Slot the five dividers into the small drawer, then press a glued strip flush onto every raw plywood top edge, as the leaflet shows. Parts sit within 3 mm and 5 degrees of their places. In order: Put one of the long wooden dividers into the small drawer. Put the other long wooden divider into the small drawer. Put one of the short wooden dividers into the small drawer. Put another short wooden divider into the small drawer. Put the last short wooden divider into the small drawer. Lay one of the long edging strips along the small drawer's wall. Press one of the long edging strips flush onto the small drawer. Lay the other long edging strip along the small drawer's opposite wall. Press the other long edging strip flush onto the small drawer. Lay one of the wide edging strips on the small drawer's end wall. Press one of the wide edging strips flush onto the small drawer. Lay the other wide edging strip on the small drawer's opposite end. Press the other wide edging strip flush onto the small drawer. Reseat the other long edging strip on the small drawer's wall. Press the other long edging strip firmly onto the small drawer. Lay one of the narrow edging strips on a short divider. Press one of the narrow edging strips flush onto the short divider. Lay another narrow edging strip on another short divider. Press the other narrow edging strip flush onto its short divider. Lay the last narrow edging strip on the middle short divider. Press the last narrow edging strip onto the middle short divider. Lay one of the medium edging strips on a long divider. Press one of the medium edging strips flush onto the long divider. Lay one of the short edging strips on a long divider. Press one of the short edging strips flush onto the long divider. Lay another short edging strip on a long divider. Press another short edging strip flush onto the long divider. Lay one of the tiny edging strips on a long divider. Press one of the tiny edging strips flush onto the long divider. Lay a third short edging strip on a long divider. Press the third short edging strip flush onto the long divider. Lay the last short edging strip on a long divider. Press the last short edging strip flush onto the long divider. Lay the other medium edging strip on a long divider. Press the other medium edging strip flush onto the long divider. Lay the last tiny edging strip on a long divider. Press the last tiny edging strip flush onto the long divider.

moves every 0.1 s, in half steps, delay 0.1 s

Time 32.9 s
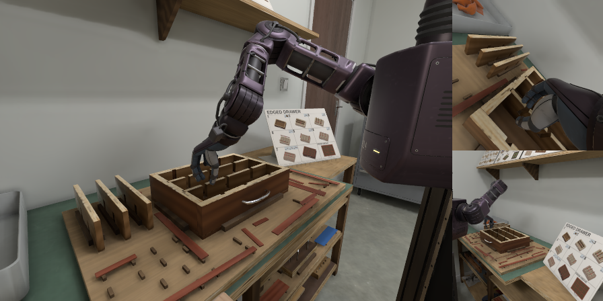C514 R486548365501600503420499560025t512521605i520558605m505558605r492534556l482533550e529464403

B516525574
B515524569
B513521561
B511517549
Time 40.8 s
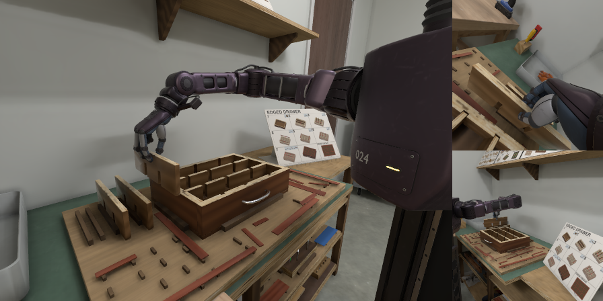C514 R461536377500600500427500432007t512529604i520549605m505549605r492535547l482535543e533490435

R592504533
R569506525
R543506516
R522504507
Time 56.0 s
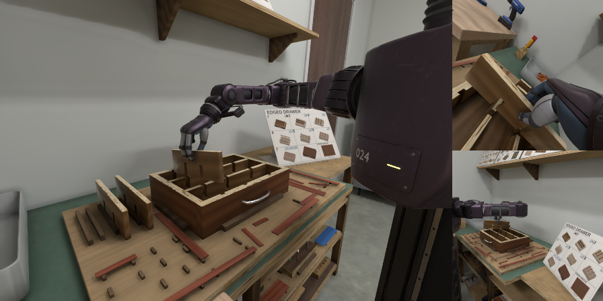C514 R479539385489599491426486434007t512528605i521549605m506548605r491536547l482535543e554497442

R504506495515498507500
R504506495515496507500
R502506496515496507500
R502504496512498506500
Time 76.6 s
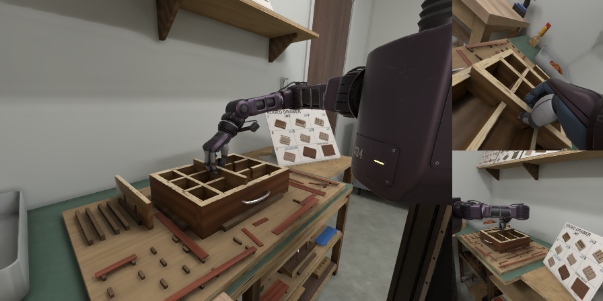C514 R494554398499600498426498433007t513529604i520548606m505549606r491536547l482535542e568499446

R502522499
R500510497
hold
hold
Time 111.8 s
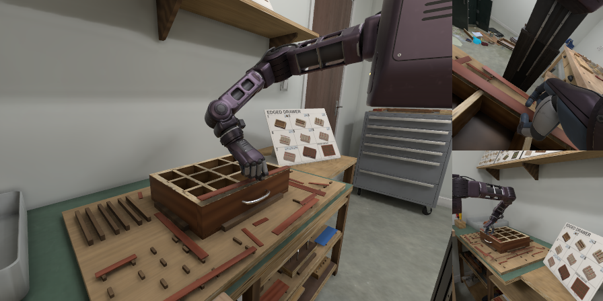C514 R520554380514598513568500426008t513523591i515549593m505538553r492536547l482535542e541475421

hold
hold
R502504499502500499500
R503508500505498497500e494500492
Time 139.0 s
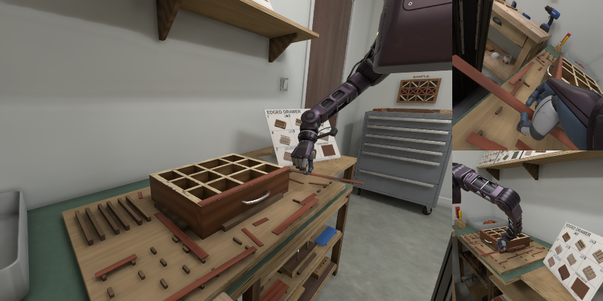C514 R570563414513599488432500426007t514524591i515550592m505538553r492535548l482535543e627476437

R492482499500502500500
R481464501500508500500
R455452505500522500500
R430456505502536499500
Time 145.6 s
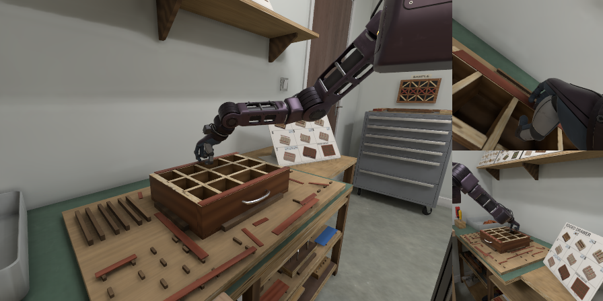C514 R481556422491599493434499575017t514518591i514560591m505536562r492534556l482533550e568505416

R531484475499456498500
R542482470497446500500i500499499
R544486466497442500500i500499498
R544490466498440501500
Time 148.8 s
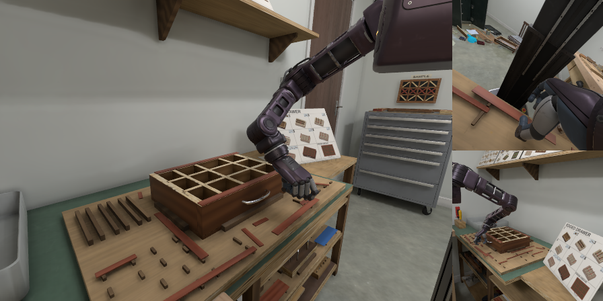C514 R549567373513599511568500426018t514518591i514561592m505536562r492534556l482533550e561489425

R500516497
R499504498
hold
hold
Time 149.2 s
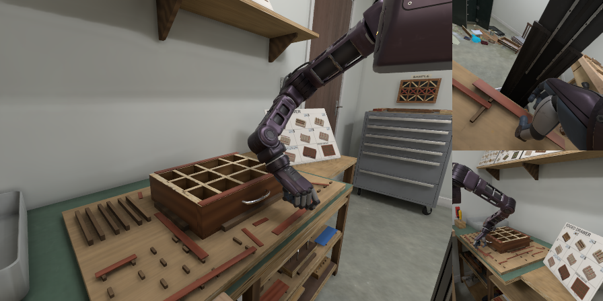C514 R549570373512599511568500427018t514518591i514561592m505536562r492534556l482533550e561491424

hold
R500510497
R500520497
R499524496
R498522497
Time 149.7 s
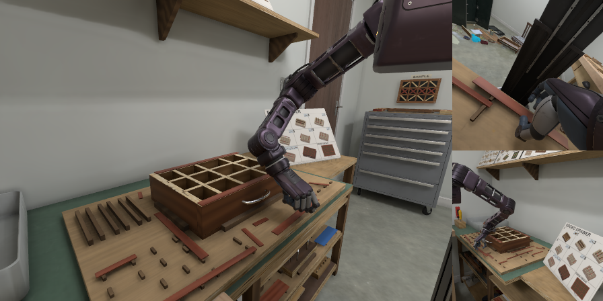C514 R549573373513599511568500427018t514518591i514561592m505536562r492534556l482533550e561492423

R499516498
R499510498
hold
R500500497503500500500
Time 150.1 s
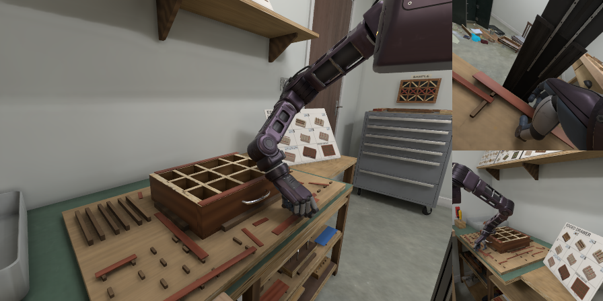C514 R549575373513599511568500427018t514518591i514561592m505536562r492534556l482533550e561494422

hold
Rt501505500i501494500
hold
Ri501494500
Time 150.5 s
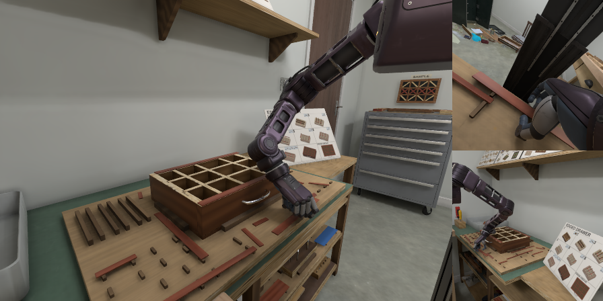C514 R549575373512598512568501427012t514521591i514557592m505536562r492534556l482533550e561494422

Ri500494500
Rt500501500i501494500
Rt500502500i501494500
Rt500503500i501494500
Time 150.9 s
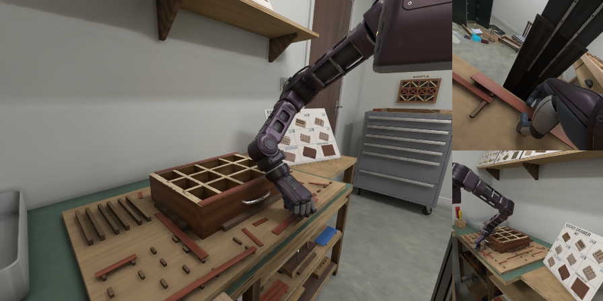C514 R549575373512598512568501427007t515524591i515551592m505536562r492534556l482533550e561494422

Rt500500499i500498499
Rt500503498i500496497m500500499r500500499l500500499
Rt500505497i501495496m500500497r500500497l500500498
R499496498l501500498
R499486498m500500497l501500498
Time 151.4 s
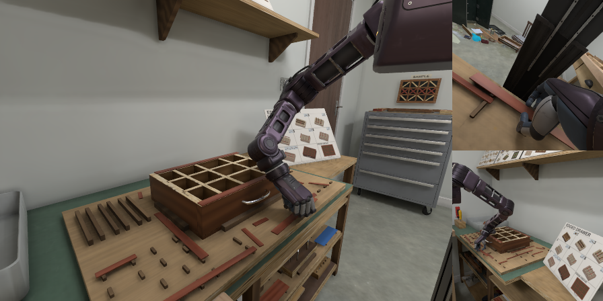C514 R549575373512598512568501427007t515524591i515550592m506536560r492534554l482533549e561494422

R499474498m500500497r500500498l501500498
R500464497r500500498
R500460497
R499464498m500500497r500500498l500500498
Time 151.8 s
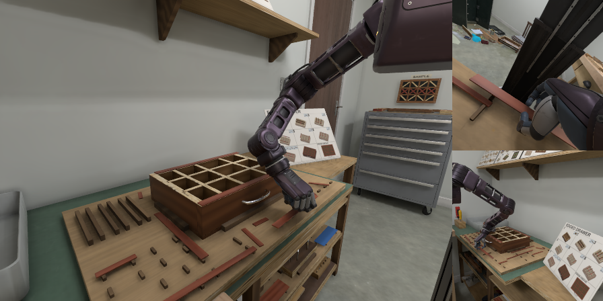C514 R549570373512599512568501427007t515524591i515550592m506537557r492533551l483533546e561490424

R500474500
hold
R500496497m500501498r500501498l500501498
hold
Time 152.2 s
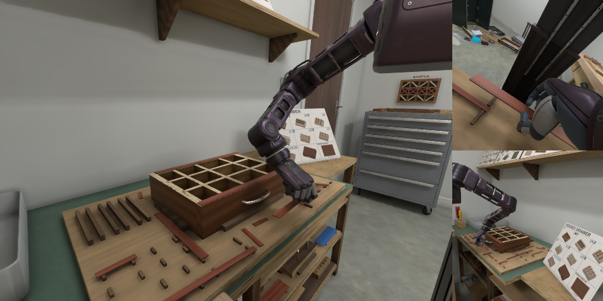C514 R549566373512598512568501427007t515524591i515550592m506537554r492533550l482533545e561489426

hold
hold
R498482501500502500500r499501499l500501500e499484508
R497462507500508500500e502470520
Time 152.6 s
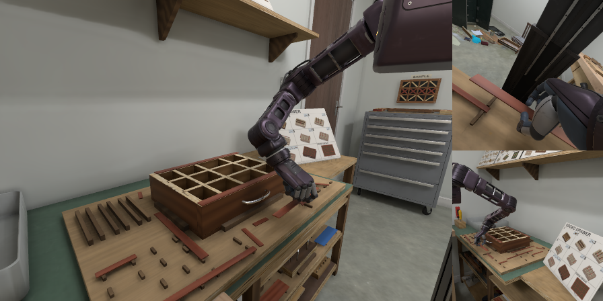C514 R549564373512598512568501427007t515524591i515550592m506538553r492534548l482534543e561488426

R490446524500520500500
R486442542500534500500
R478448559500546500500
R475462569500554500500
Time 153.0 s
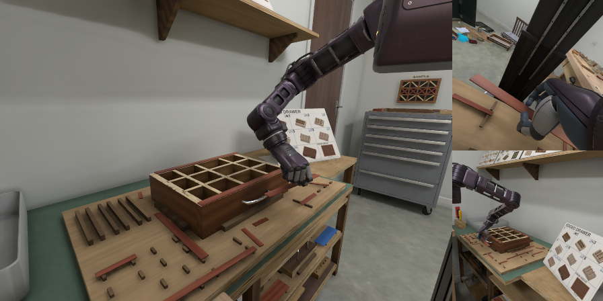C514 R547555379514599510555501416007t515524591i515550592m506538553r491535548l482535543e565482432

R473476573500558500500
R473484573500558500500
R473492573500558500500
R473496573500558500500e550484518
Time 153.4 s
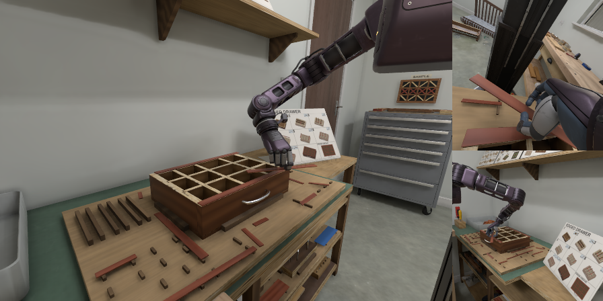C514 R542550394517599503518500402007t515524591i515550592m506538553r491535548l482535543e578476440

R476498573500558500500
R476498573501558502500
R476500573501558502500
R475500572501558502500
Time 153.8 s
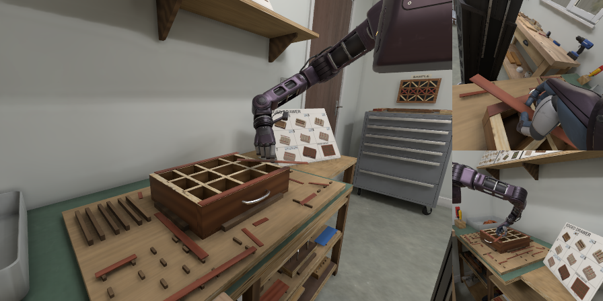C514 R537550409516599496477500403007t515524591i515550592m506538553r491535548l482535543e587474443

R475500572500558500500
R475500572500556500500
R477504568503552500500e517494503
R480508558503546500500
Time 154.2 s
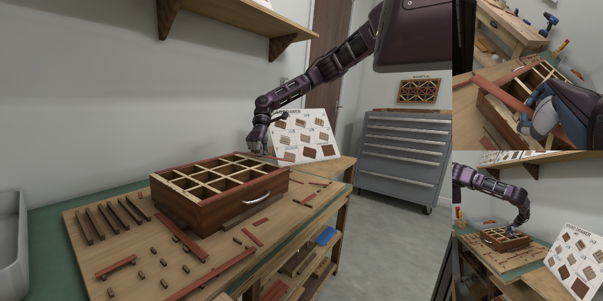C514 R532550424514599490441500419007t515524591i515550592m506538553r491535548l482535543e594474443

R485514540501534502500
R492520523500520500500
R497516507500508500500
hold
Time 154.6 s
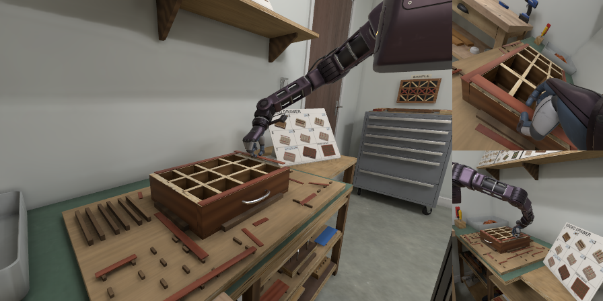C514 R529554432511599488426500433007t515524591i515550592m506538553r491535548l482535543e594475443

R500500497
hold
hold
R500504497
R502508499
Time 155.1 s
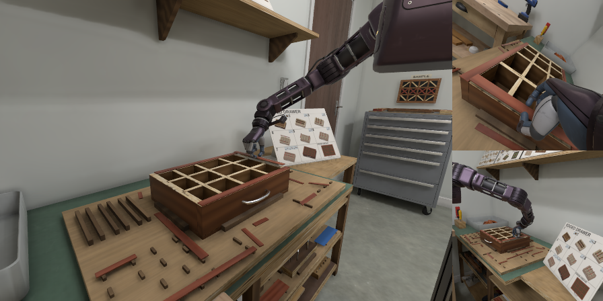C514 R529554432511599488426500433007t515524591i515550592m506538553r491535548l482535543e595475443

R500510497
R499508498
R499506498
R500506497
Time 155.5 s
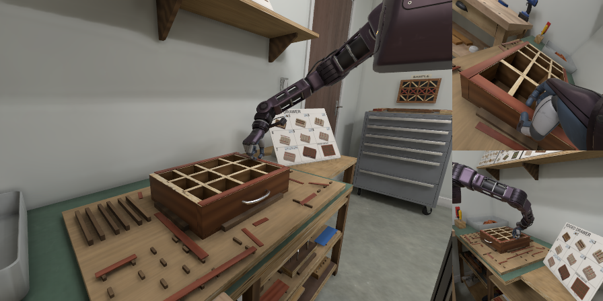C514 R529556432511599488426500433007t515524591i515550592m506538553r491535548l482535543e594477443

R500506497
R500506497
hold
R500504497t500503498i500495498r500501499
R500502497t500501500i500498500r500501500
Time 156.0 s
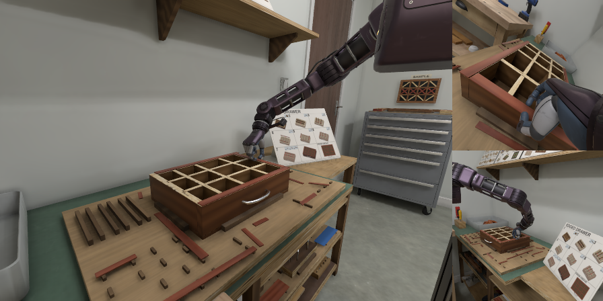C514 R530556432511599488426500433007t515524590i515551592m506538553r491535548l482535543e594477442

R500500497t500499500i500501500r500499500
R499498498t500496500i500503500r500499500
R500496500t500494500i500506500
R505490504i499509500m500499504r500500503l500499501
R511486509t499497500m500498506r500499503l500498505
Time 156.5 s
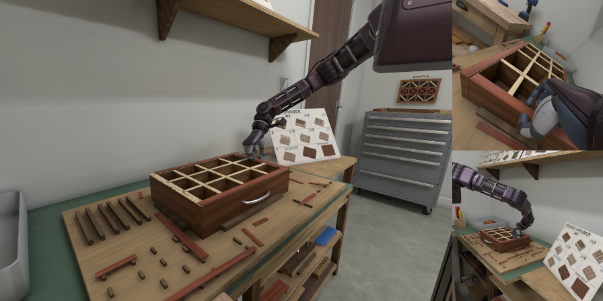C514 R529556432511599488426500433012t514521590i515553592m506538553r491535548l482535543e594477443

R517490517m500499507r500501504
R518496519m500500505r500499505l500499502
R512504514m500501504l500500501
R505510504l501500501
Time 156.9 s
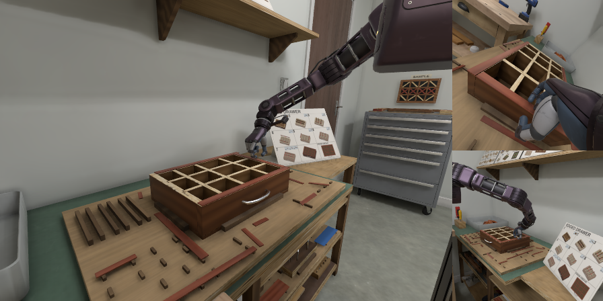C514 R532554435511599488426500433018t514518591i514560592m506536560r492535552l482533548e597476443

R500514497r500500502
R499514498l501500501
R500512500l500500502
R502512499
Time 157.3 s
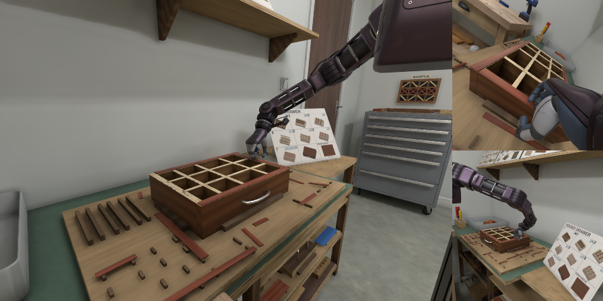C514 R533556436511599488426500433017t514518590i515559590m506537562r492534555l482533549e596477442

Ri499501502
hold
R503510500i498502503
Ri498503504
hold
R501500502i498503505
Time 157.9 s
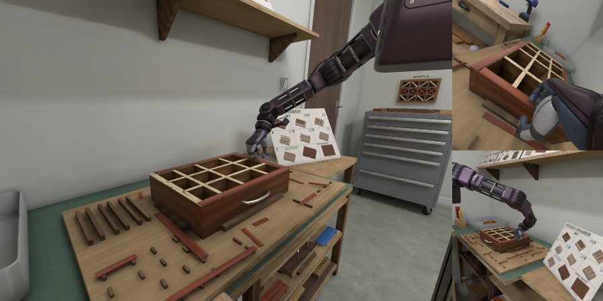C514 R533556436510599488426499433017t514518590i514559589m506537562r492534556l482533550e596478442

R501482502
R500458500e511468512
R499432498i499501500e516454516
R499424496i500499498
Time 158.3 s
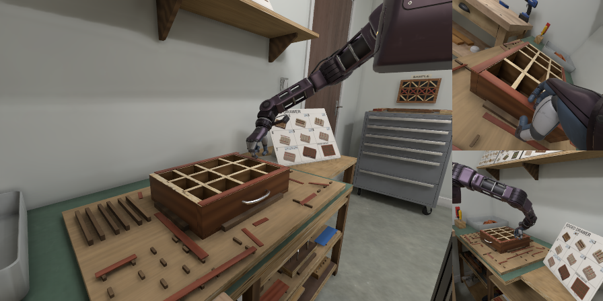C514 R533551436511599488426500433019t514518590i513562594m506537562r492534556l482533550e598472444

R502438496i500498497
R500462497i500498498
R499482498i500499499
R499494498
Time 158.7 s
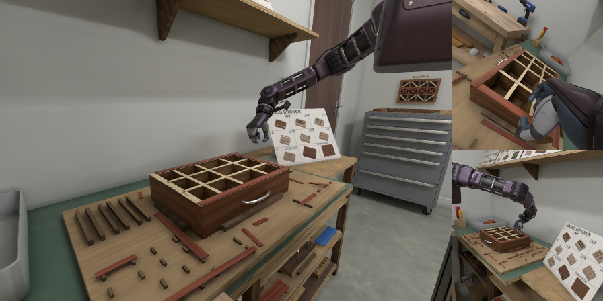C514 R533540436511599488426500433018t514518590i514560592m506537562r492534556l482533550e601468445

hold
hold
B499501503
B495502513
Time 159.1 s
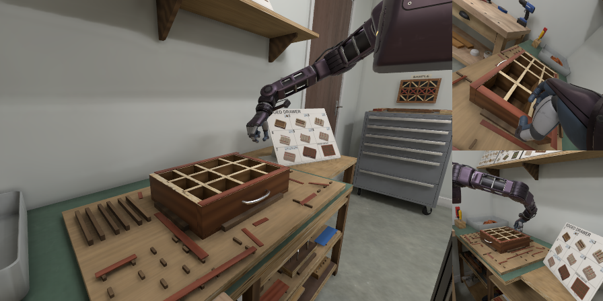C514 R533540436511599488426500433018t514518590i514560591m506537562r492534556l482533550e601468445

B490504528
B485506544
B481508556
B477509565
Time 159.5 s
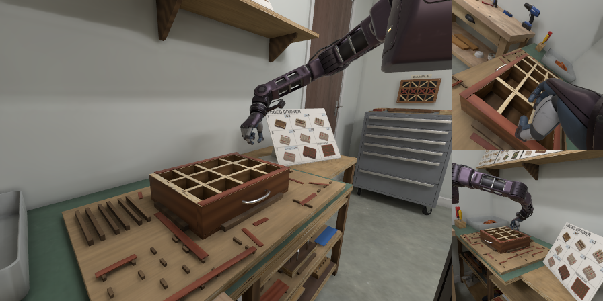C514 R526540426512599489432500427018t514518590i514560591m506537562r492534556l482533550e595468443

B475510572
B474511576
B474510575
B475510572
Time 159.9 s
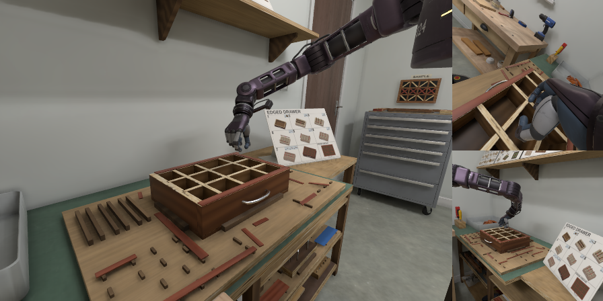C514 R513540402514599492449500414018t514518590i514560591m506537562r492534556l482533550e577468432

B477509566
B480508557
B484506545
B490505531
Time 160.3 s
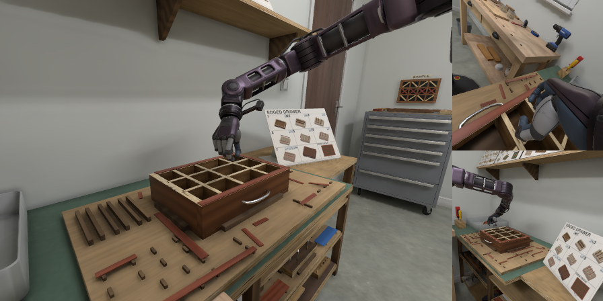C514 R506540377515599495466500406018t514518590i514560591m506537562r492534556l482533550e561468417

B495502515
hold
hold
hold
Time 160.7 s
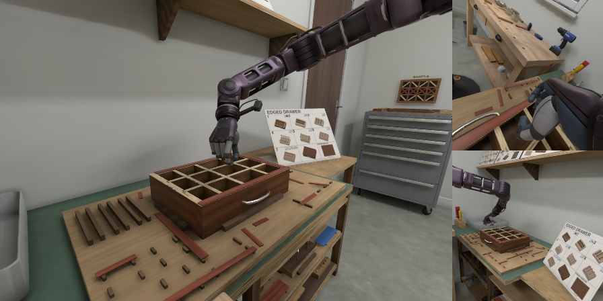C514 R505540374516599495469500405018t514518590i514560591m506537562r492534556l482533550e559468416

hold
hold
hold
R502498499
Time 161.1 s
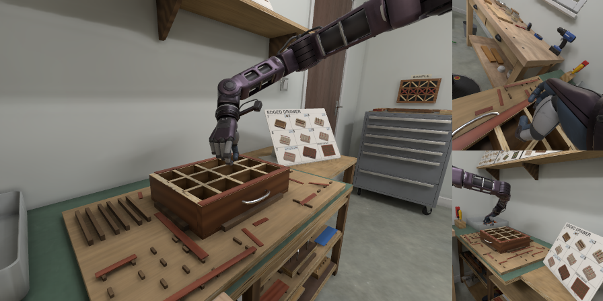C514 R505540373516599495469500405018t514518590i514560591m506537562r492534556l482533550e559468416

Re502504503
hold
Re505510504
Re506512505
Re507518507
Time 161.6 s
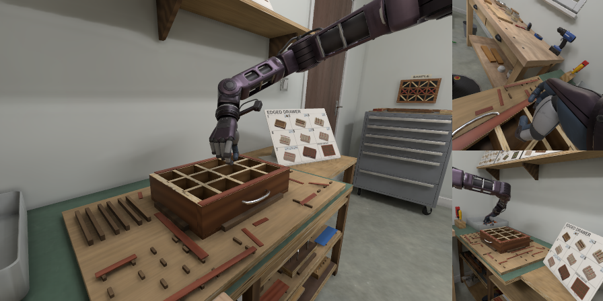C514 R505540374515599495469500405018t514518590i514560591m506537562r492534556l482533550e560469416

Re507518507
Re507518507
R500496497e507520507
Re507524507
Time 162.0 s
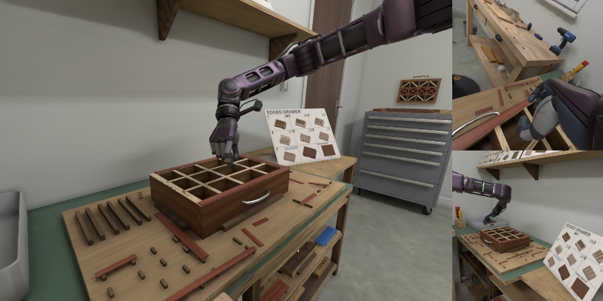C514 R505540374515599495469500405018t514518590i514560591m506537562r492534556l482533550e561473418

Re507524507
Re507526507
Re507530507
Re509532506
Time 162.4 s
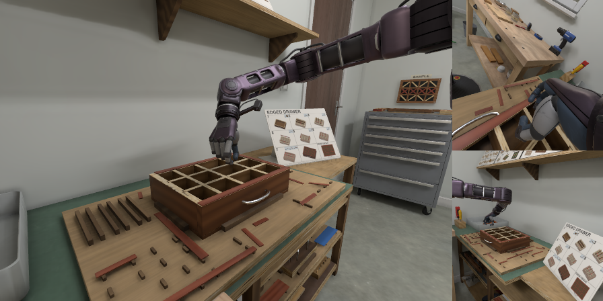C514 R505540373515599495469500405018t514518590i514560591m506537562r492534556l482533550e562477419

Re506530505
Re506528505
R502500499e505530504
Re505530504
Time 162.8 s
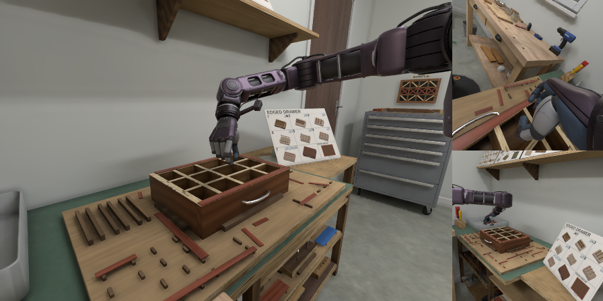C514 R505540374515599495469500405018t514518590i514560591m506537562r492534556l482533550e564483420

Re502530503
R500500497e504532502
Re504528502
Re504524502
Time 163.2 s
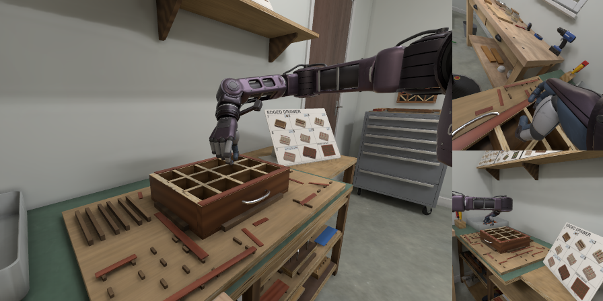C514 R505540374516599495469500405018t514518590i514560591m506537562r492534556l482533550e565489420

Re501520502
Re501520502
hold
R502502499e501512502
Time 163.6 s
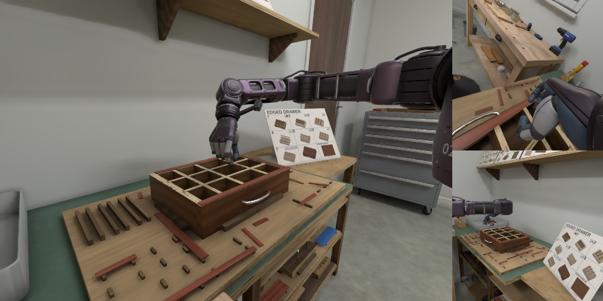C514 R505540374515599495469500405018t514518590i514560591m506537562r492534556l482533550e565494420

Re501510502
hold
hold
R500500497
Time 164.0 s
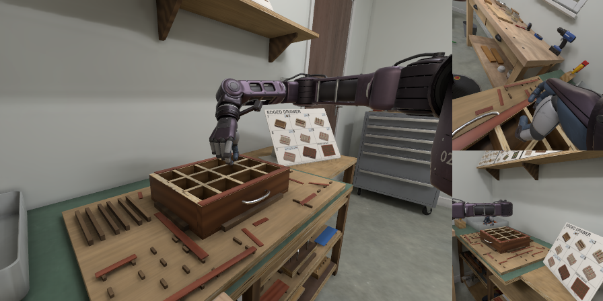C514 R505540374516599495469500405018t514518590i514560591m506537562r492534556l482533550e565495420

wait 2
R499500496
R496502491504504499500
R487504482512510499500
R479504471519518499500
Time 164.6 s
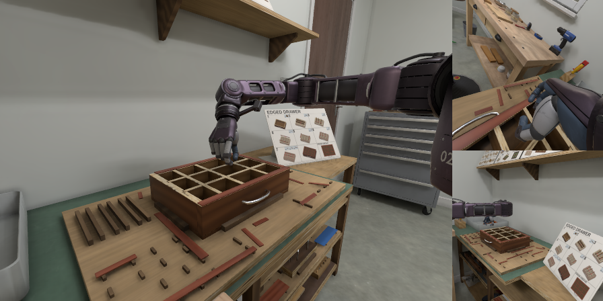C514 R504540373516599496467502406018t514518590i514560591m506537562r492534556l482533550e564495420

R468504459524524503500e464474481
R460500447526530506500e458462476
R457494440526534513500e454456469
R454488432524534520500e453454465
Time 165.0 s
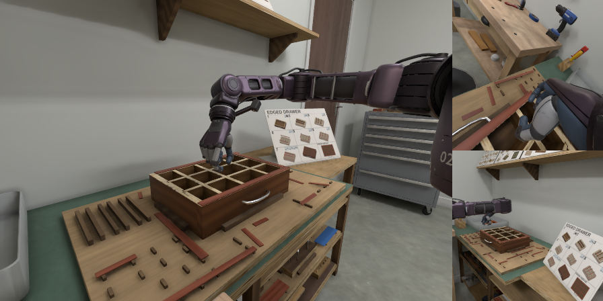C514 R497541365515598510451516414018t514518590i514560591m506537562r492534556l482533550e555488415

R455482426519534526500e456450462
R461476425511530529500e461444459
R469474426502524530500e469442460
R480472431497518527500e478442462
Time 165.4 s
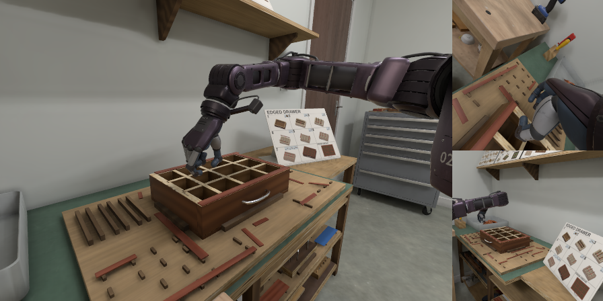C514 R489538353503598519433517428018t514518590i514560591m506537562r492534556l482533550e548480409

R487476440493514522500e484452467
R495482452493508517500e489464474
R498488467494504512500e494474482
R502492482
